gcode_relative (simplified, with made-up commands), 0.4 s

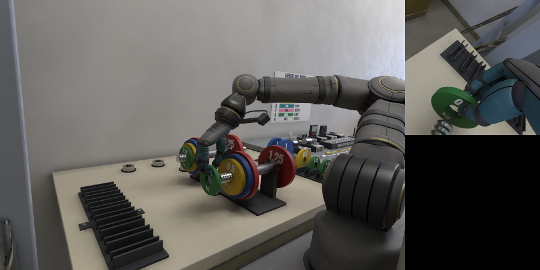R 331 114 124, 0 0 -100, 0 100 0, 5, tips 13 32 104, 20 49 105, 5 49 105. Base. Camera -88 439 301, 80 -57 -18, -57 -82 4

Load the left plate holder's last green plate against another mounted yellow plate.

G91 G1 X-0.7 Y-17.7 Z-0.4 A1.0 B0.0 C0.0 S0.0
M100 (thumb) -0.8 -1.2 0.4
M100 (index) 0.0 -1.3 -1.3
